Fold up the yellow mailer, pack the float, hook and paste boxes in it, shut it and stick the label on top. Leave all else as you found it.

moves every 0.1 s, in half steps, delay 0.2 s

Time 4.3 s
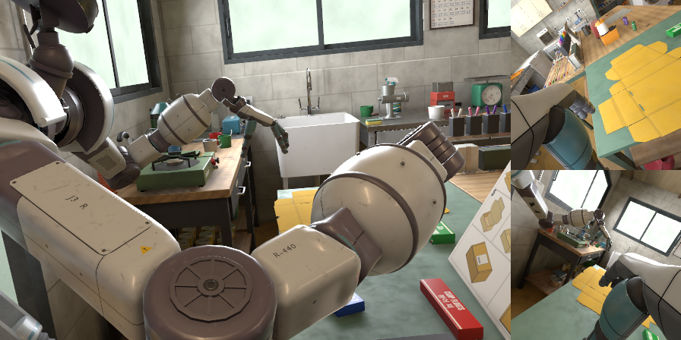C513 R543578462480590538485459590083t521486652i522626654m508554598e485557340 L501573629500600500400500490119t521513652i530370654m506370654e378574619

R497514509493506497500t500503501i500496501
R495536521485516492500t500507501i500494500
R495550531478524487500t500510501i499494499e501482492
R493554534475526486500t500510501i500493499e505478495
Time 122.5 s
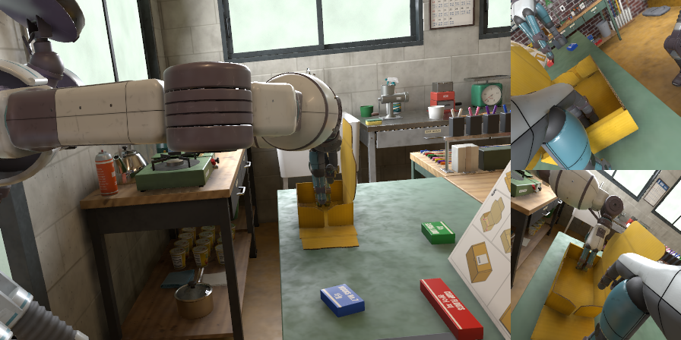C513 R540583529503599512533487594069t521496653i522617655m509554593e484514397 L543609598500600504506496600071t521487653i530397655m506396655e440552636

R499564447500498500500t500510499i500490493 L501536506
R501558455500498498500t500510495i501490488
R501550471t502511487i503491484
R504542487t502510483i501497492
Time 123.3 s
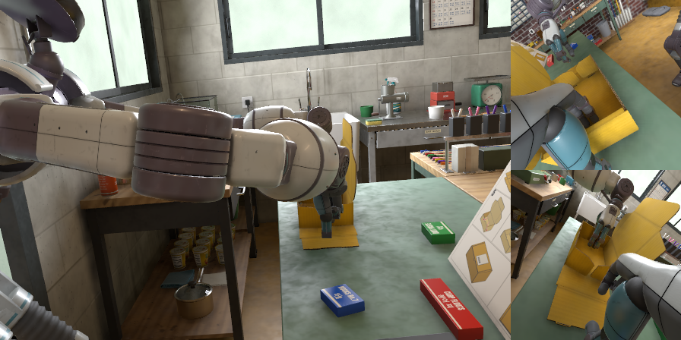C513 R538605512505599513530486594031t524522636i524592636m509554593e477526386 L543609598500600504506496600071t521487653i530397655m506395654e441552636

R504534501t500499501i500499499m500500501e503512506
R504532501t500504500i501495498m500500498e503510506 Lm500500501
Rt500502498i500501500m501500500e500506502 Li500502500
Ri500502501 Lm500501501
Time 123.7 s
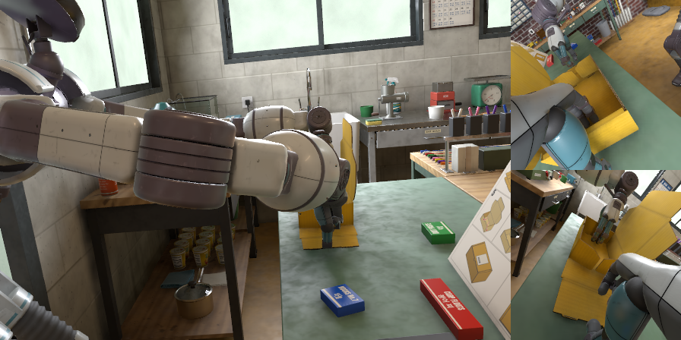C513 R538611511505599513530486594029t524523635i525591635m508554593e477527386 L543609598500600504506496600071t521487653i530397654m506396654e440552636

Rm500500501
L501534508
hold
Li499502501
R503504504
hold
L501536508
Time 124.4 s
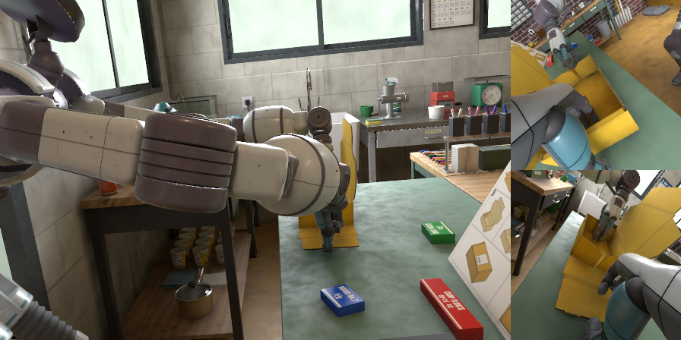C513 R538612511505599513530486594027t524525633i525592635m509554593e477528387 L543609598500600504506496600070t521487653i530397654m506396654e440552637

Li500502501
Lm500502501
hold
R505508503
R505512503 Li499501500
R505514503
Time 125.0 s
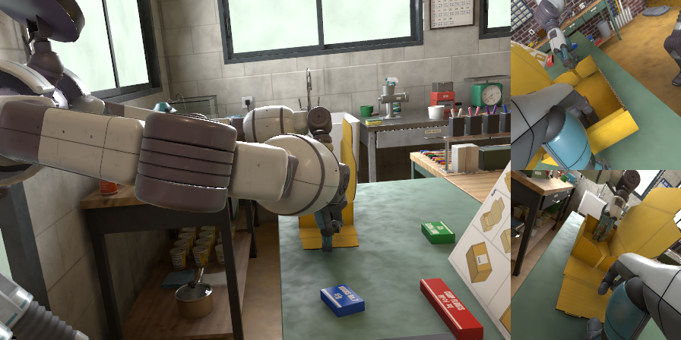C513 R538612512505599513530486594027t524525633i525592635m509554593e477528387 L543609598500600504506496600070t521487653i530397655m506396655e440552636

R505512503
R505512503
R505514503 Lm499502500
hold
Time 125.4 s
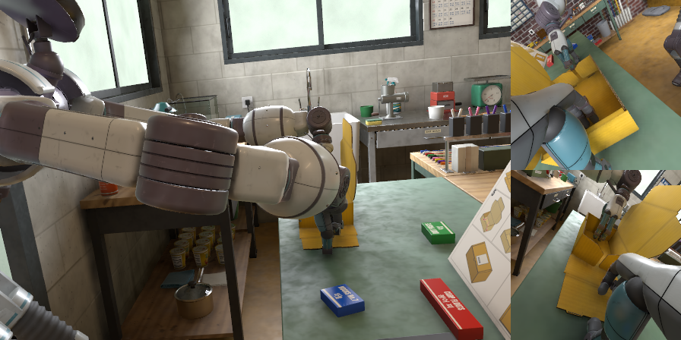C513 R538614512505599513530486594027t524525633i525592635m509554593e477529387 L543609598500600504506496600070t521487653i530397655m506396655e440552636

R504504501 Li500500501
hold
hold
Li500501500m501502500
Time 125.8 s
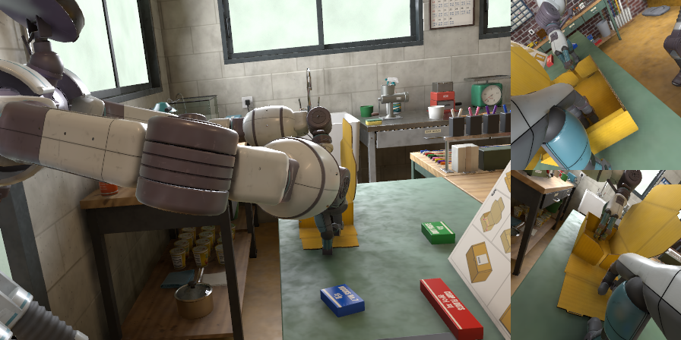C513 R538614512505599513530486594027t524525633i525592635m509554593e477529387 L543609598500600504506496600070t521487653i530397655m505397654e440552636

Lm501501500
Rt501499500
hold
R503504508 Lm501500501
R506506511
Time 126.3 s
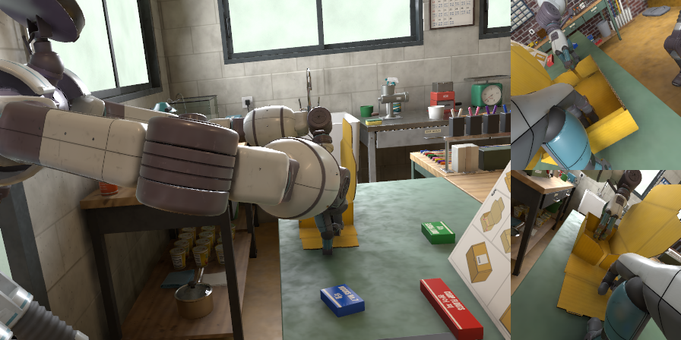C513 R538614512505599513530486594028t524525633i525592635m509554593e477529387 L543609598500600504506496600070t521487653i530397654m506398654e441552636

R506506513 Lm501499501
R506504511 Li499501501
R504504512
R504506501t500501500 Lm500498501
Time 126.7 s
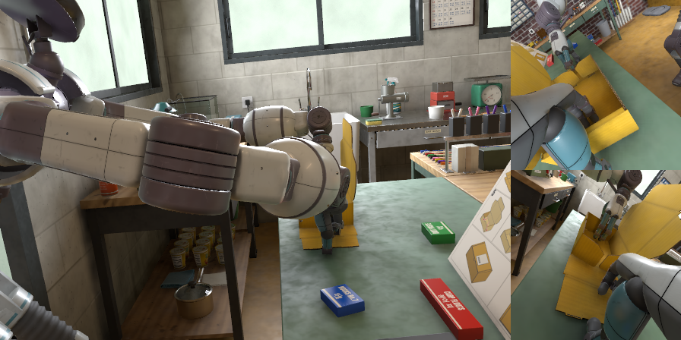C513 R539614513505599513530486594029t525524633i525592635m509554593e478529389 L543609598500600504506496600070t521487653i530397654m506398654e441552636

R504506499
Rt500501500
hold
hold
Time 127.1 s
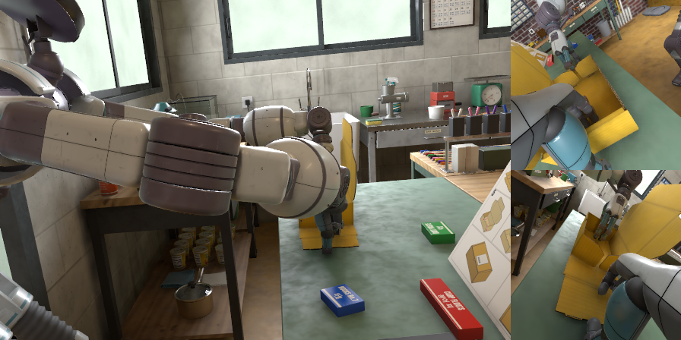C513 R539614513505599513530486594028t524525633i525592635m509554593e478529388 L543609598500600504506496600070t521487653i530396654m506397654e440552636

Li499502500m501498500
Lm501497500
R503504508
R502502510 Lm500497501
R502494510t500501500
R502486510
R504478512t501502499
R505474515 Li499503501
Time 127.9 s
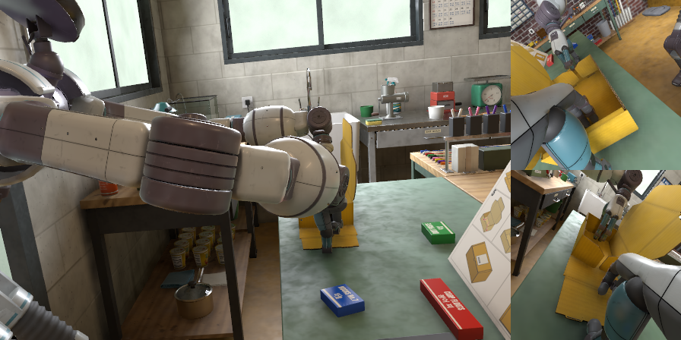C513 R538614514505599513530486594029t523524634i525592635m509554593e478529389 L543609598500600504506496600070t521487653i530396654m506397654e440552636

R505474519t502503498 Lm499497501
R506476523
R507478527e510484513 Li499502501
R505480532t503503498e513486518 Lm500496501
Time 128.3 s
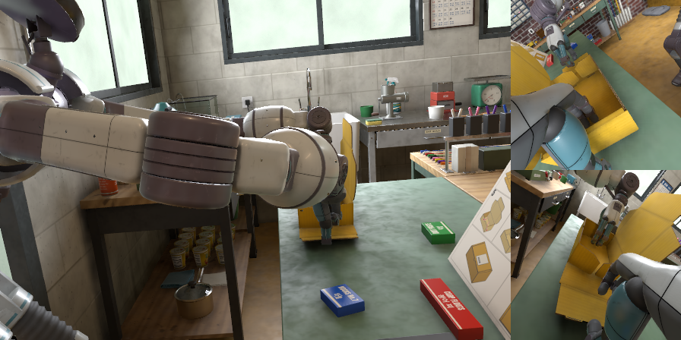C513 R538607515505599513530486594029t523523634i525592635m509554593e479526389 L543609598500600504506496600070t521487653i529397654m506397654e441552636

R506486534t503504498e513488518
R506492534e513492520
R506496534e514494522 Li500502501
R506498536e514498524
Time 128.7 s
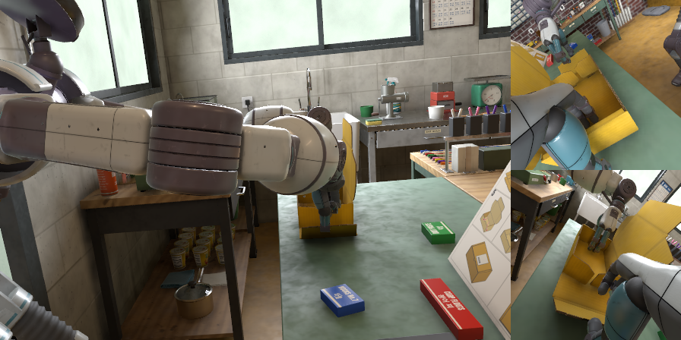C513 R539601520505599513530486595027t524526632i525592635m509554593e481523392 L543609598500600504506496600070t521487653i529397655m506397655e441552636

R506502536t502500501e514498524
R506506534t502499502e514496524 Li500502500
R506508534t502498502
R506512534t502497503 Lm500498500
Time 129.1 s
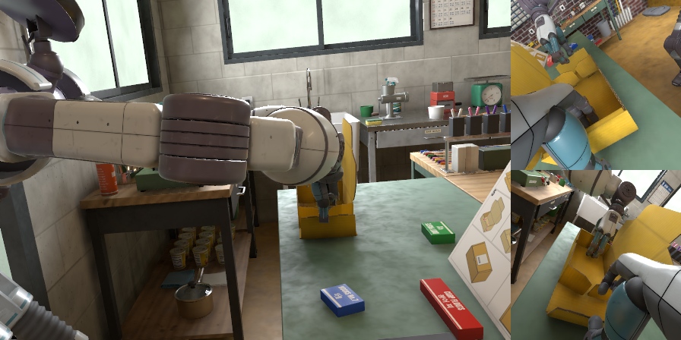C513 R539599526504599513530486595025t524528631i525592635m509554593e483522396 L543609598500600504506496600071t521487653i530396655m506396655e440552636

R506518534 Li500503500
R506512523t501494505i499502501
R505492493t501489512i498504507
R502476465t498482517i497507511 Lm499499501
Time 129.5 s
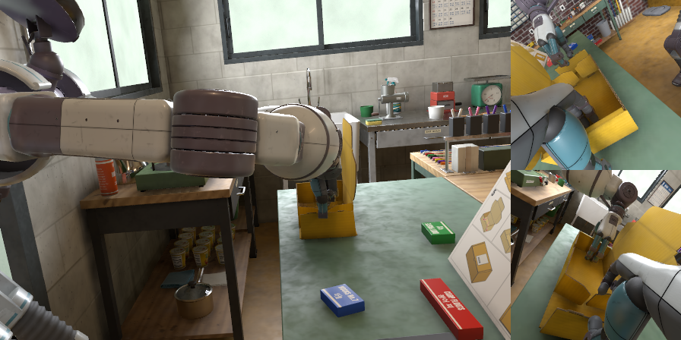C513 R540599533505599513530486595025t524528632i525592636m509554593e487522402 L543609598500600504506496600071t521487653i530396654m506396654e440552636

R502484449t497482517i497510516
R500502449502500502500t496487511i499506511e474502456
R503518457506500499500t500495504i500507505e475508460
R504534473510500498500t501499501
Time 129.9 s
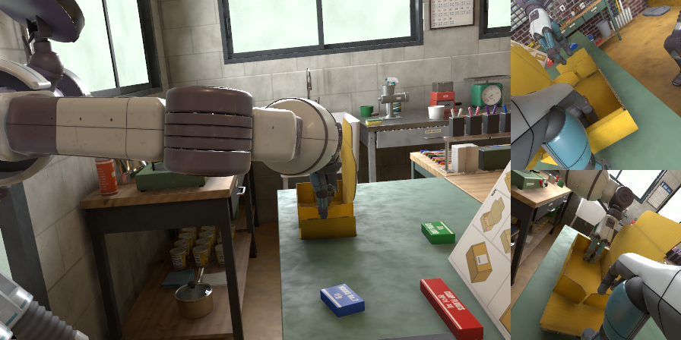C513 R539594525505599513530486594050t522508651i521603652m509554593e482521394 L543609598500600504506496600071t521487653i530397654m506397654e440552636

R503554493516500497500t503502500i500503501
R504552512521500494500t501502500
R505532530527500491500t499501499
R506506536531500491500
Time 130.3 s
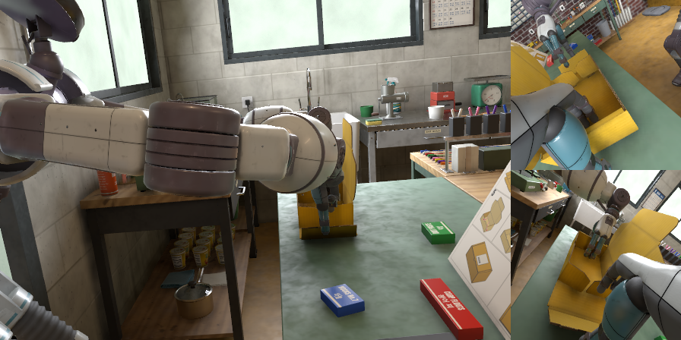C513 R539601521507597522529477593054t523507654i521608655m509554593e478529388 L543609598500600504506496600071t521487653i530397654m506397654e440552637

R503488532533500491500t499500500
R504478526529500491500e480548487
R507472529513500496500e500506502
R508470539498500500500t500502500e526462524 Li501503501
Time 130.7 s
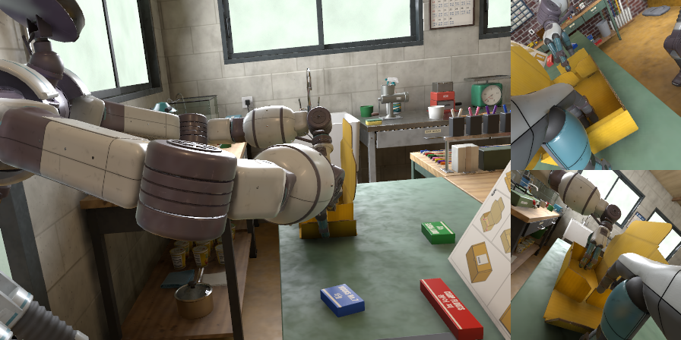C513 R539601528513590542527455585054t521507653i521608655m509554593e474540386 L543609598500600504506496600071t521487653i530397654m506397654e440552636

R508470547488500504500t500503500e541432540
R508472547483500507500t500504500e545422551
R510476547481500507500e541428554
R510480549481500507500t501506501 L501536506
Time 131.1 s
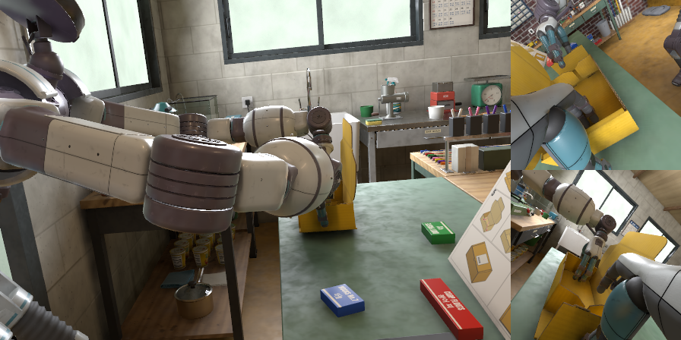C513 R540595535514589542527455585056t521505653i521608655m509554593e479533391 L543609598500600504506496600070t521487653i530397655m506397654e441552636

R510486551483500505500
R511492555485500505500t502506501 Li500502501
R509500555487500504500
R509506555488500504500t502506500e527476564
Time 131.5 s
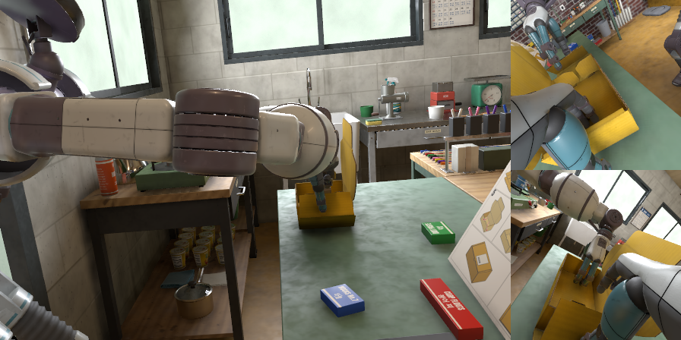C513 R541589544510595531528468590055t521506653i521608655m509554593e487521402 L543609598500600504506496600070t521487653i530397655m506397655e441552636

R509512555488502504500
R509504543490502504500t502506500
R506476511492500503500 Li499502500
R505450479494500501500t502502500
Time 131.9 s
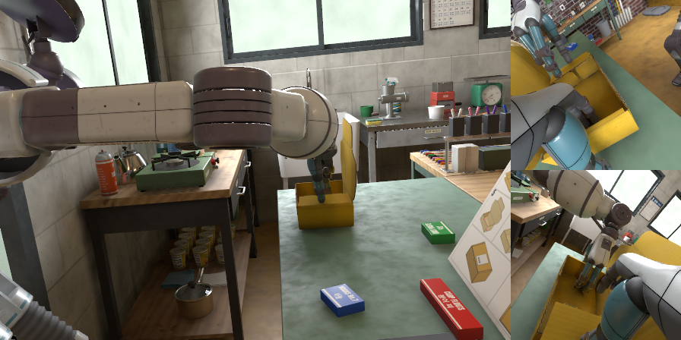C513 R541588554507597522529477593052t521509653i521608655m509554593e493515416 L543609598500600504506496600070t521487653i530397655m505396655e441552636

R503444455496500501500t501500500 Lm500500501
R501456443494500503500t501499500e483468456 Lm500500501
R501468435494500503500t500497500e477470447 L501534506
R503480443494500503500t499497500
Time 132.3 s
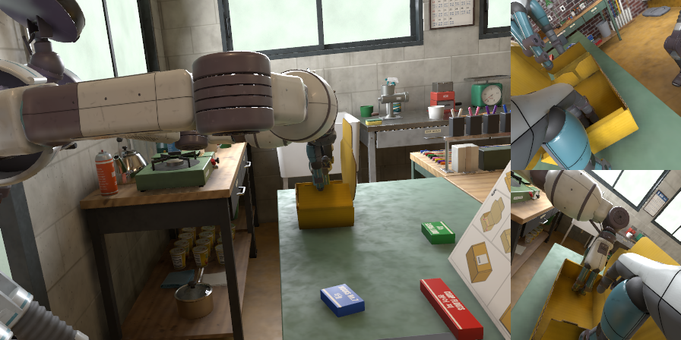C513 R541578550506599516529483594049t522512653i521608655m509554593e491508412 L543609598500600504506496600070t521487653i530397655m505396655e441552636

R503494467t499497500 L501536506m501499501
hold
hold
L501536508
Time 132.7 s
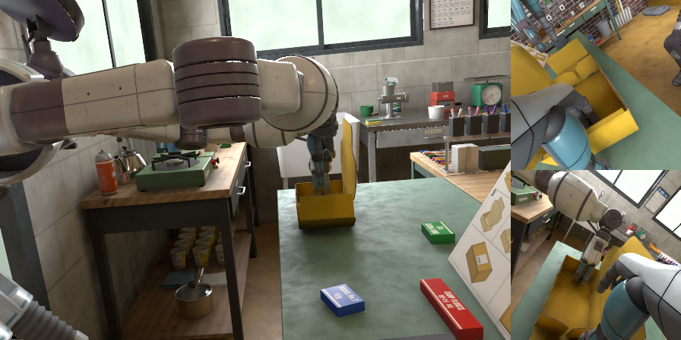C513 R540573540505599514530485594052t522509653i521608655m509554593e488506405 L543609598500600504506496600070t521487653i530397655m505397655e440552636

hold
R506506501
Li499501500
hold
